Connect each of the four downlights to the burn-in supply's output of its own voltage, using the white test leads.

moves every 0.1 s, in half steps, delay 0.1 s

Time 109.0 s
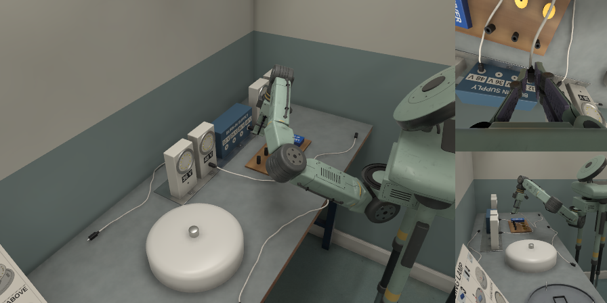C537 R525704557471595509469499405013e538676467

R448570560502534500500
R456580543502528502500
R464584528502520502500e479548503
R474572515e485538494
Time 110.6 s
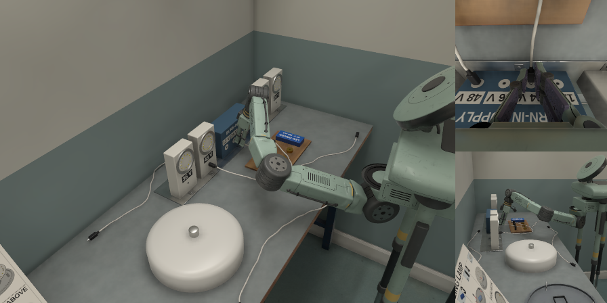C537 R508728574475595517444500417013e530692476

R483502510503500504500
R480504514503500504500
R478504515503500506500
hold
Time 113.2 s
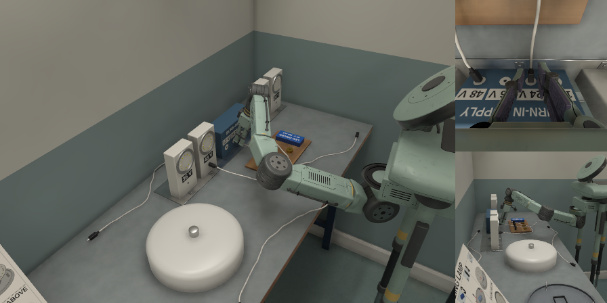C537 R509726573474595518444500417025e531691475

R581472478500522500500e503490472
R584480486500532500500e501498478
R584490492498538500500e500500486
R581496496498540498500e499504494
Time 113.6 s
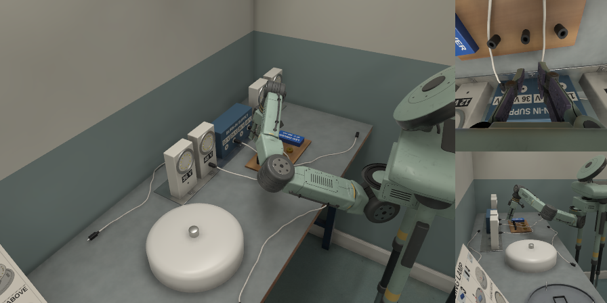C537 R527720569477595522431500428025e531688470

R581498498498540498500e496508498
R581500500500538498500e496510503
R582500502500538498500e497510508
R580502502500538498500e497512512
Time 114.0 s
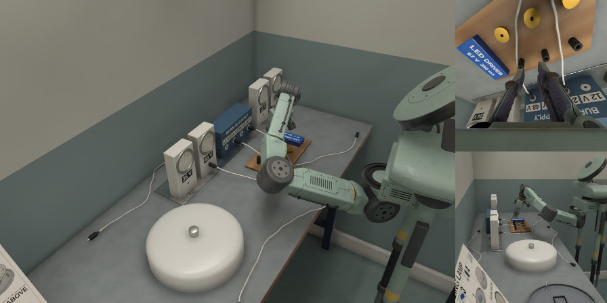C537 R541720568483595526415500447025e531689469

R578500502500538500500e496510514
R579500500500540500500e498508518
R581500500498540500500
R581500500498540498500
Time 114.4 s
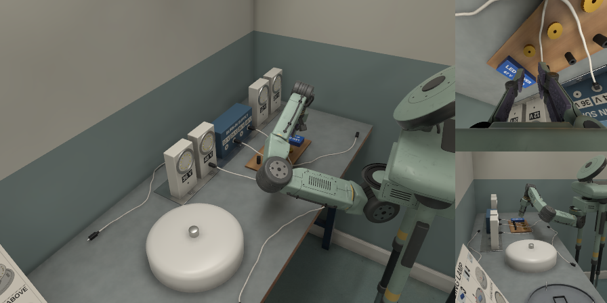C537 R560720569492595530403499476025e530691471

R581500500500538498500
R579500500500538500500
R581500500500538500500e502504534
R581502500500538498500e503504537
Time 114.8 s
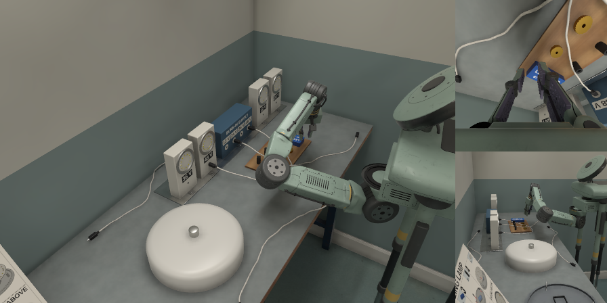C537 R575720569500595531400500500025e530693478

R581504500500538498500e505504539
R581506500500538500500e506506545
R581514500500536500500e506508547
R579522500500532498500e508510547
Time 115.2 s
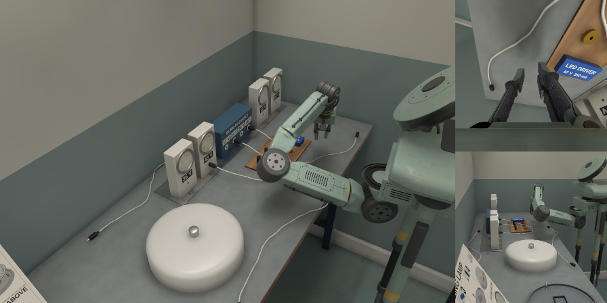C537 R591720568508595530404499527025e531694486

R563526500500522498500
R542524499500510500500
R520516499
hold
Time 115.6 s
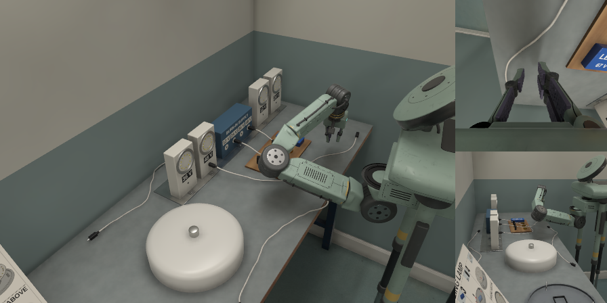C537 R605726568513595528409499542025e533695494

hold
hold
hold
B498496500
B495489500
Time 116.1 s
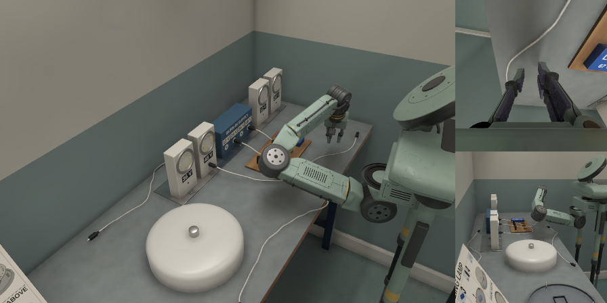C537 R605726568513595528409500542025e533695494

R502500502 B491480500
B487472500
B484467500
B482463499
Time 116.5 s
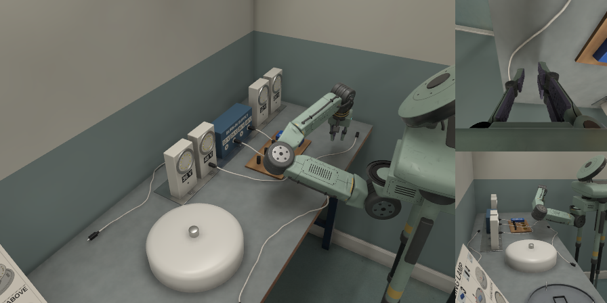C537 R611726573513595528409500542025e539695499

B481460499
B482460500
B482461500
B484465500
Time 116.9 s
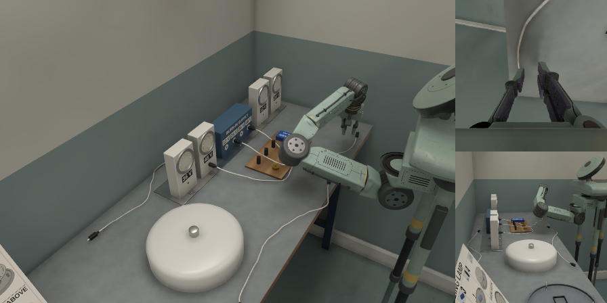C537 R626726584513595528409500542025e553695510

B486470499
B489477500
B492484500
hold
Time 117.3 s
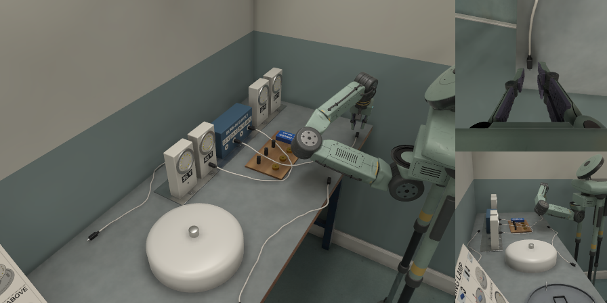C537 R638726593513595528409500542025e565695518

hold
hold
hold
hold
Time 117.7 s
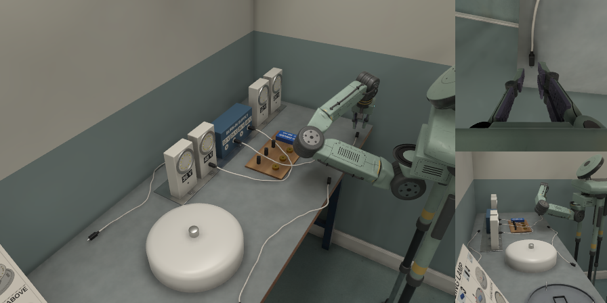C537 R639726593513595528409500542025e566695519

hold
hold
R500508500
R498516500
R496528498
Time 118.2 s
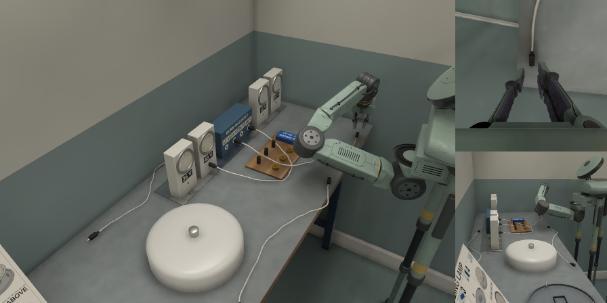C537 R639726593513595528409500542025e566696519

R496536498500498500500
R498542498
R500540500
R500532500
